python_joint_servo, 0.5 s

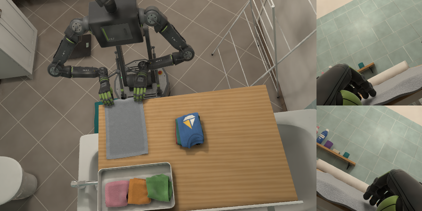R joints 46 47 -100 125 -59 -79 112, 441 -98 855, 82 23 -52, 54 0 84, 23, tips 15 27 125, 21 66 126, 4 64 126, -12 65 122, -27 71 109. L joints 31 39 -84 123 -61 -73 102, 436 56 854, 82 -23 -53, -54 -1 -84, 21, tips 15 -27 125, 21 -61 126, 4 -66 126, -13 -67 122, -27 -71 109. Torso joints 360. Base. Camera 1077 297 2248, -38 -7 -92, 8 99 -11
right.servo_j([0.795, 0.817, -1.744, 2.178, -1.033, -1.370, 1.961])
right.gripper.move(0.023)
right.move_thumb(0.015, 0.027, 0.125)
right.move_index(0.021, 0.066, 0.126)
right.move_middle(0.004, 0.064, 0.126)
right.move_ring(-0.012, 0.065, 0.122)
right.move_little(-0.027, 0.071, 0.109)
left.servo_j([0.545, 0.682, -1.474, 2.149, -1.071, -1.271, 1.778])
left.gripper.move(0.021)
left.move_thumb(0.015, -0.027, 0.125)
left.move_index(0.021, -0.061, 0.126)
left.move_middle(0.004, -0.066, 0.126)
left.move_ring(-0.013, -0.067, 0.122)
left.move_little(-0.027, -0.071, 0.109)
torso.move(0.360)
base.move(0.000, 0.000, 0.000)

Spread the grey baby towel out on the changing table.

right.servo_j([0.794, 0.825, -1.743, 2.203, -1.031, -1.378, 1.944])
right.gripper.move(0.002)
right.move_thumb(0.015, 0.038, 0.125)
right.move_index(0.021, 0.055, 0.126)
right.move_middle(0.004, 0.052, 0.126)
right.move_ring(-0.012, 0.053, 0.121)
right.move_little(-0.027, 0.062, 0.109)
left.servo_j([0.542, 0.686, -1.471, 2.176, -1.066, -1.280, 1.757])
left.gripper.move(0.000)
left.move_thumb(0.015, -0.039, 0.125)
left.move_index(0.021, -0.046, 0.124)
left.move_middle(0.004, -0.055, 0.126)
left.move_ring(-0.013, -0.057, 0.122)
left.move_little(-0.028, -0.060, 0.109)
